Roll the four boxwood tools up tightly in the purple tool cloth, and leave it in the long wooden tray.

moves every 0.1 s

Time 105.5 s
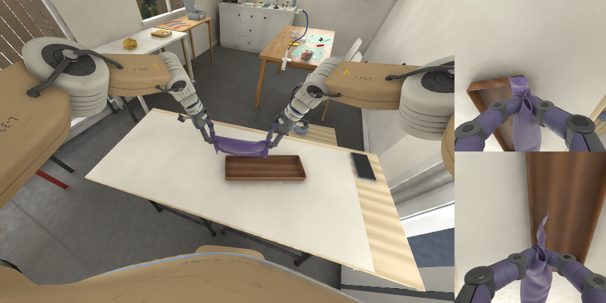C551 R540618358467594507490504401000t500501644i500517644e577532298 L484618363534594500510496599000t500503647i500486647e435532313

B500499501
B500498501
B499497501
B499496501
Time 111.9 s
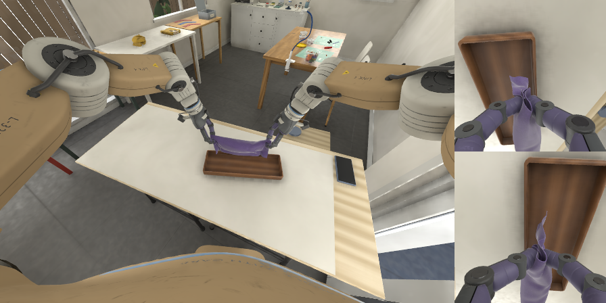C551 R540618358467594507490504401000t500501644i500517644e577532298 L484618363534594500510496599000t500503647i500486647e435532312

B499498501
hold
hold
hold
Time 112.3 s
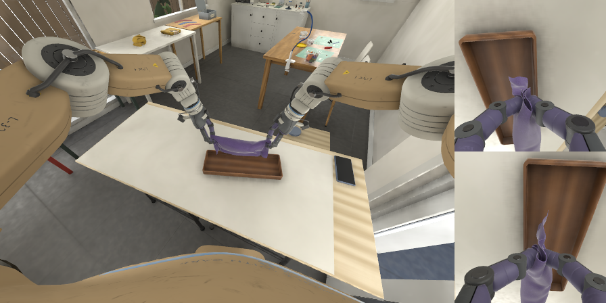C551 R540618358467594507490504401000t500501644i500517644e577532299 L484618363534594500510496599000t500503647i500486647e435532313

B500499500
B500496502
B499489504
B498485505
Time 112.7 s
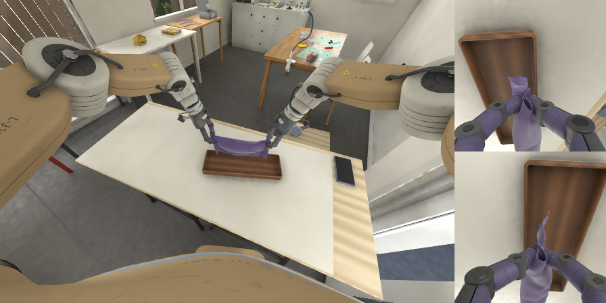C551 R540618358467594507491504401000t500501644i500517644e578532298 L485618363535594500510496599000t500503647i500486647e436532312

B499489504
hold
hold
hold
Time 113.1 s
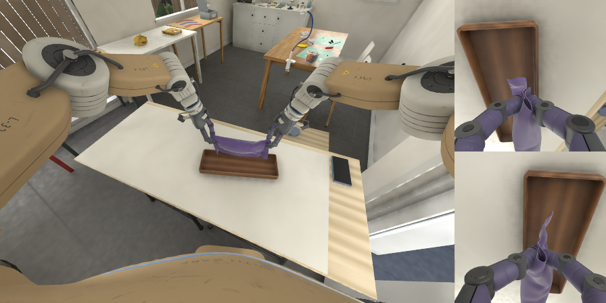C551 R540618358467594507490504401000t500501644i500517644e576533299 L484618363534594500510496599000t500503647i500486647e435532313

hold
hold
hold
hold
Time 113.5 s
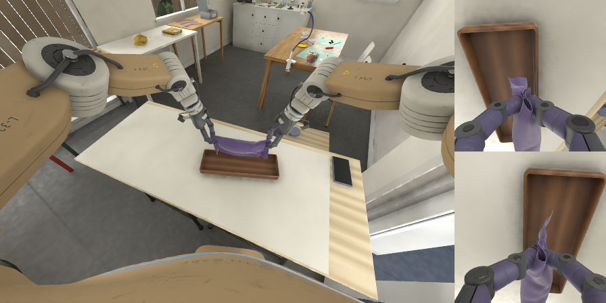C551 R540618358467594507490504401000t500501644i500517644e577532298 L484618363534594500510496599000t500503647i500486647e435532313

hold
hold
hold
hold
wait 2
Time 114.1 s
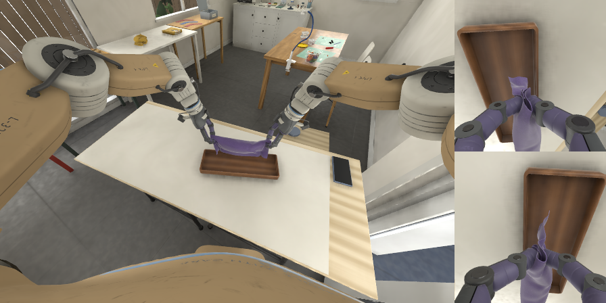C551 R540618358467594507490504401000t500501644i500517644e577532298 L484618363534594500510496599000t500503647i500486647e435532312

R501507497501500500500 L500507498501500500500
R502516497 L501517497
R502522496502501500500 L501523497502500500500
R502522495 L500522497
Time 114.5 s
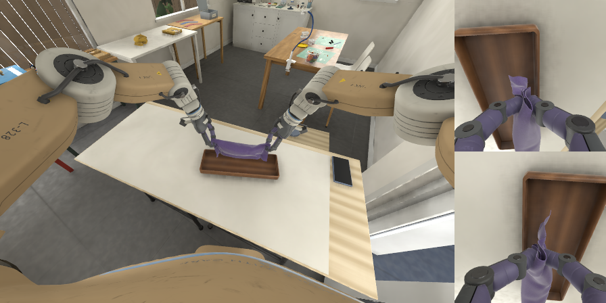C551 R540624358467594508490505401000t500501644i500517644e578536298 L485624363534594501510495599000t500503647i500486647e436536313

R501518491500501497500 L500518492500500503500
R499513488498500493500 L500513488499500507500
R498509485496500490500 L500509485499500510500
R498508484496501489500 L499507483498500511500
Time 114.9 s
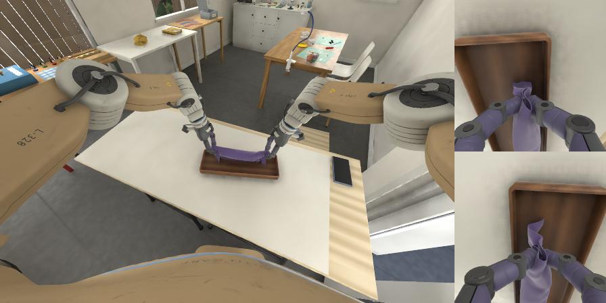C551 R540631354473596507490504401000t500501644i500517644e574539299 L485630360528596501511496599000t500503647i500486647e440539312

R497506485496501489500 L498506484498500511500e526508495
R497507484497500489500 L499507485499499511500e526511493
R497507485498500490500e477509499 L499508484500500511500e524511494
R498508485498500490500e477512499 L499508484501500511500
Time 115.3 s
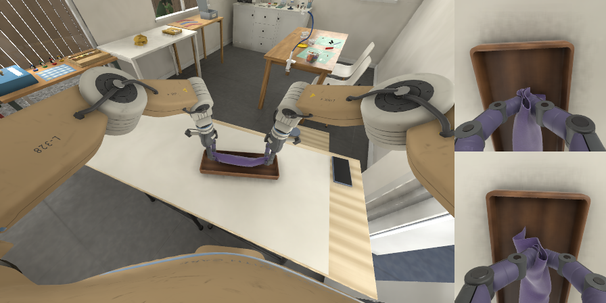C551 R540635348490599502490501401000t500501644i500517644e566540299 L484635354511599499511500599000t500503647i500486647e449542310

R499509487499500491500e477514499 L499508487501500510500
R499509491500500493500e480513498 L499509490501500507500
R499509494500500496500e484513498 L500509493501500504500
R500508496500500498500e489512498 L499509496
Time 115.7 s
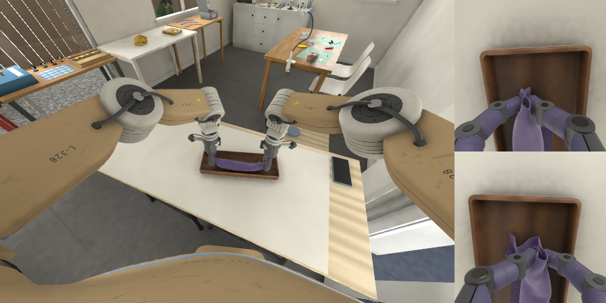C551 R539639345499600500489500401000t500501644i500517644e560545299 L484639351501600500511500599000t500503647i500486647e455545308

R500504497e493508499
Re495505500 L499500498
hold
hold
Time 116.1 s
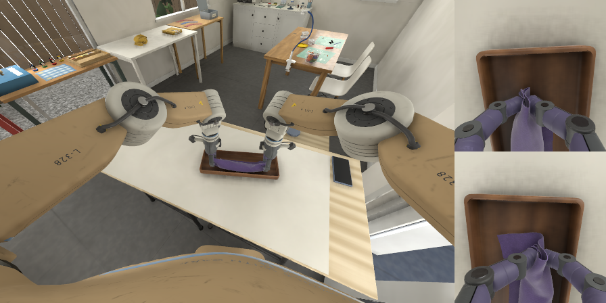C551 R539641345500600500490500401000t500501644i500517644e559546298 L484641351500600500511500599000t500503647i500486647e456546307

R501499497
hold
L498498497
L497498496
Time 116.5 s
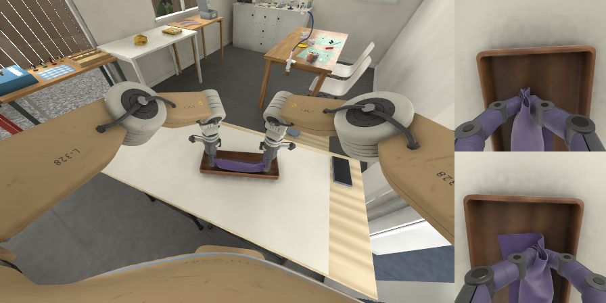C551 R539641345500600500490500401000t500501644i500517644e559546298 L484641351500600501511499599000t500503647i500486647e456546307

hold
hold
hold
hold
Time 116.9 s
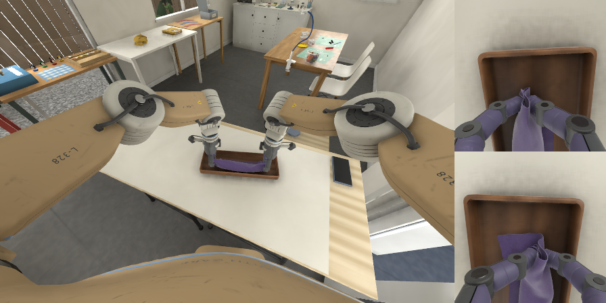C551 R539641345500600500490500401000t500501644i500517644e559546298 L484641351500600500511499599000t500503647i500486647e455546308

hold
hold
hold
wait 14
L499499498
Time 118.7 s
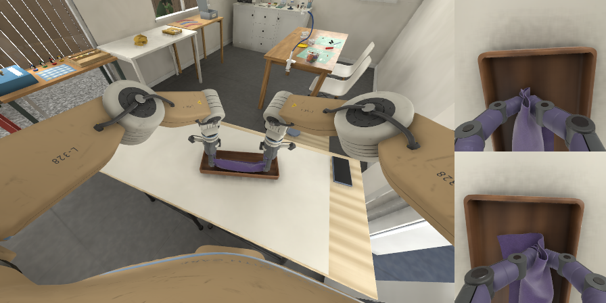C551 R539641345500600500490500401000t500501644i500517644e559546298 L484641351500600500511500599000t500503647i500486647e455546308

R501500498500500501500 L499501498499500499500
R501502498 L499502498
R501503498500500501500 L499503499500500499500
R501503498500500501500 L500503498
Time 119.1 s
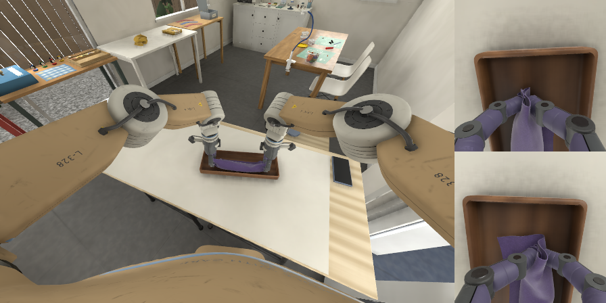C551 R539642345499600500489500401000t500501644i500517644e559547298 L484642351501600499511500599000t500503647i500486647e456548307

R501503498500500501500 L499503498500500499500
R501502498500500501500 L499502498
hold
hold
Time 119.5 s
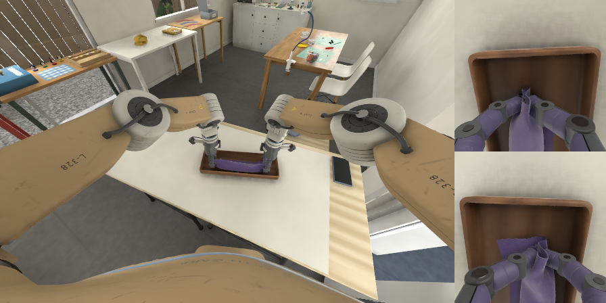C551 R540644346497600500489500401000t500501644i500517644e559548298 L484644352502600499511500599000t500503647i500486647e457549307

hold
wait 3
R501497496
hold
hold
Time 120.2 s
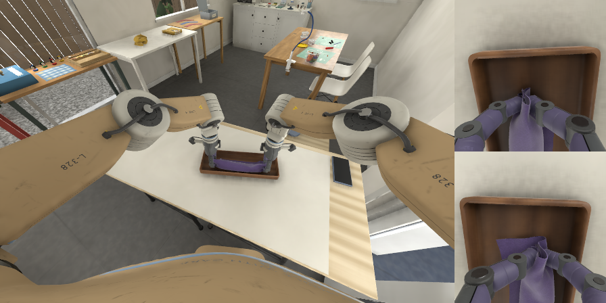C551 R540643346497600500489500401000t500501644i500517644e559548298 L484644352502600499511500599000t500503647i500486647e457549307

hold
R500499497t500513492i500477490 Lt500480488i500530484
Rt500498498i500489496 Lt500496495i500515493
Rt500479502i500504501 Lt500517499i500495499
Rt500472502i500512502 Lt500525500i500486500
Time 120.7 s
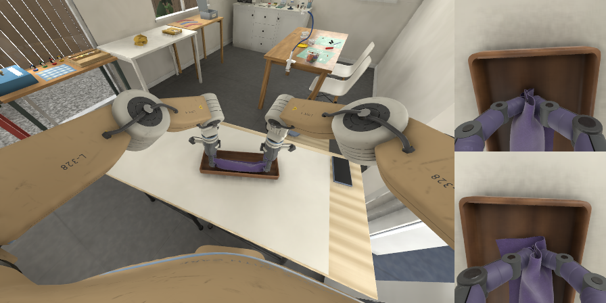C551 R540643346497600500489500401002t500495643i500514644e559548298 L484644352502600499511500599001t500506645i500488645e457549307

Rt500473502i500516503 Lt500526500i500481501
Rt500486501i500511502 Lt500515500i500486501
Rt500496500i500504501 Lt500504500i500494501
Li500499500
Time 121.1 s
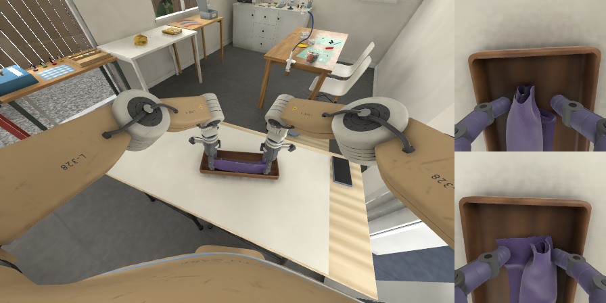C551 R540643346497600500490500401041t500471646i500528647e559548298 L484644352502600499511500599042t500529646i500471647e457549307

Rt500501500
Li500501500
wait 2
R500498498 L499498498
R501497499 L499498500
R501496500 L499497500
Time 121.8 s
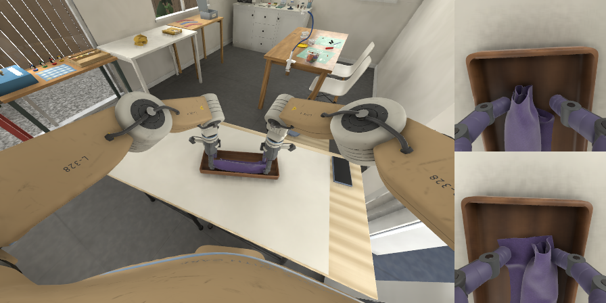C551 R540643346497600500489500401040t500471646i500528647e559548298 L484643353502600499511501599040t500529646i500472647e458550306

R501494499 L499494499
R500492498 L499491498
R500491497 L498490497
R501489497 L498488497
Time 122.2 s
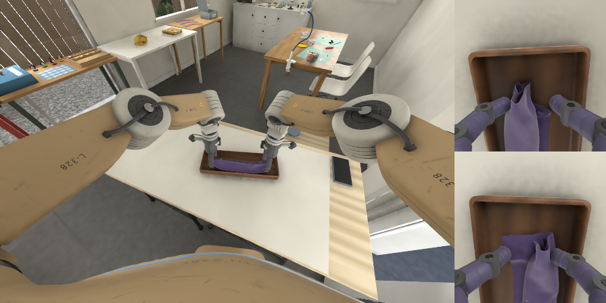C551 R540641347498600500490500401040t500471646i500528647e559547298 L484641353502600499511500599040t500529646i500472647e457548307

R501485497 L498482497
R501480496 L497477496
R502475495 L495474495
R506473491 L489474491
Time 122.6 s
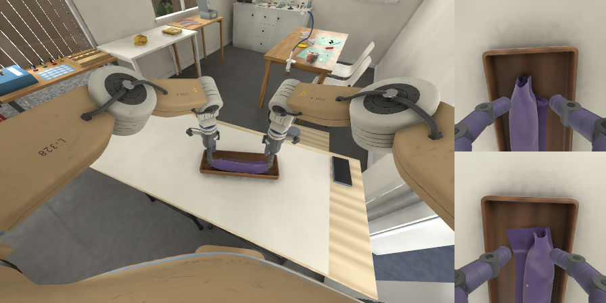C551 R540632346498600501490500401040t500471646i500528647e562541299 L483632352502600500511500599040t500529646i500472647e453541309

R512475483 L479476483
R518478475499500499500 L469478476499499501500
R524479466e545479495 L462480471
R528481461499500499500e546480491 L459482468
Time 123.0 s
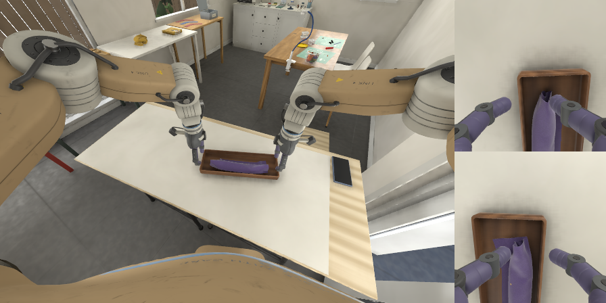C551 R549624335499600501490501401040t500471646i500528647e579531298 L470623343502600500510500599040t500529646i500472647e433530312

R529483460e543484488 L459483468500500501500
R526485465499500499500e536487487 L464486471
R521487472 L470488477
R514492481 L480492485
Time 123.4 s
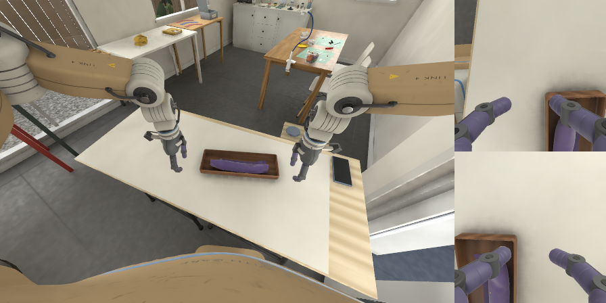C551 R558618323500600501490501401040t500471646i500528647e596525293 L456618333501600501510499599040t500529646i500472647e414524311

R507496490 L490496492
hold
hold
hold
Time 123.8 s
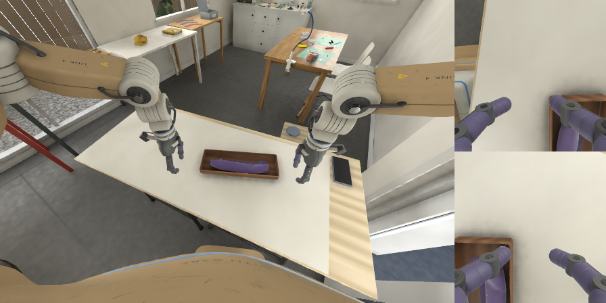C551 R559617322500600500490500401040t500471646i500528647e598524291 L455617332501600500510500599040t500529646i500472647e411524310

hold
hold
R499499500 L500499500
R499500500
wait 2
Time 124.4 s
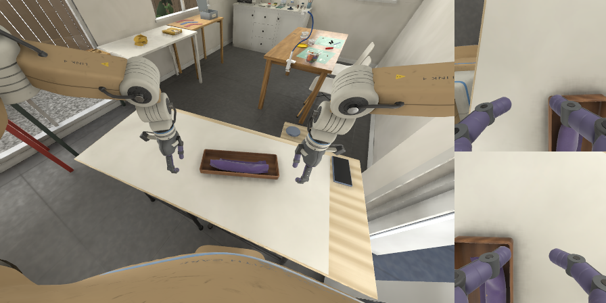C551 R559618322500600500490500401040t500471646i500528647e598524292 L455617332501600500510500599040t500529646i500472647e411524310

hold
hold
hold
hold
